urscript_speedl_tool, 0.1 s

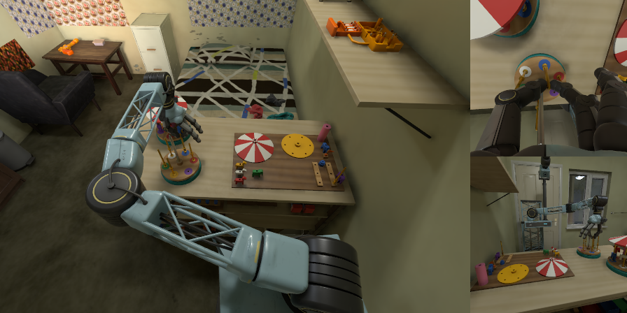R -266 711 685, 8 100 0, 99 -8 -10, 3, tips 0 -15 175, 30 94 177, 0 11 178, -30 96 176. Camera 901, 0 79 61, 100 0 0

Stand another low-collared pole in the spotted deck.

speedl(in_tool([-0.009, -0.003, 0.014, 0.00, 0.00, 0.00]), a=5)
rq_move(255)
set_thumb([0.000, 0.000, 0.000])
set_index([0.000, 0.000, 0.000])
set_middle([0.000, 0.000, 0.000])
set_ring([0.000, 0.000, 0.000])
